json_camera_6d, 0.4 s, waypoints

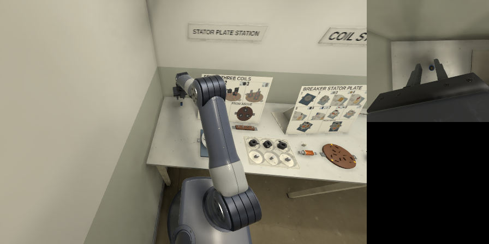R -21 -182 907, -7 28 96, 98 -15 12, 34. Base. Head 6 53. Camera 1531, 0 -61 -80
{"arm": {"position": [-0.021, -0.182, 0.907], "rotation": [-0.178, -0.949, 0.261, 0.981, -0.151, 0.120], "gripper": 0.034}, "base": [0.000, 0.000, 0.000], "head": [0.098, 0.918]}

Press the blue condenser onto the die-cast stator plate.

{"arm": {"position": [-0.016, -0.170, 0.906], "rotation": [-0.169, -0.950, 0.264, 0.983, -0.142, 0.117], "gripper": 0.034}, "base": [0.000, 0.001, 0.000], "head": [0.081, 0.915]}
